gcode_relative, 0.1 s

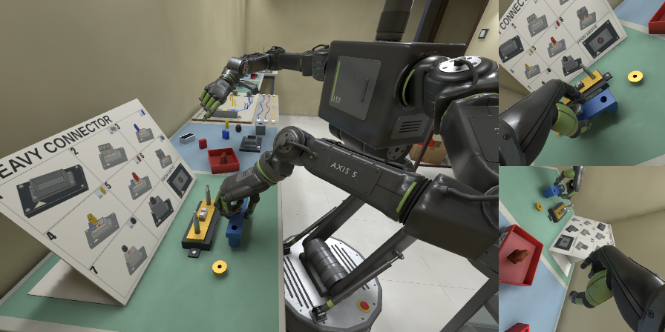R 471 -255 175, 58 -5 -81, 32 93 17, 33, tips 15 13 124, 15 80 126, 6 43 74, -10 40 66, -22 39 60. L 457 138 60, 3 -2 -100, -92 39 -4, 26, tips 15 -27 124, 23 -68 125, 7 -68 125, -10 -40 62, -21 -40 56. Base. Camera 553 530 427, -26 -82 -51, -96 28 2

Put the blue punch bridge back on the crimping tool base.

T1 G91 G1 X-0.2 Y0.3 Z0.1 A0.0 B0.0 C0.0 S33.4
T2 G91 G1 X6.6 Y-2.5 Z18.8 A0.0 B0.0 C0.0 S11.0
T2 M100 (ring) 0.0 0.0 -1.7
T2 M100 (little) -0.2 0.1 -1.2
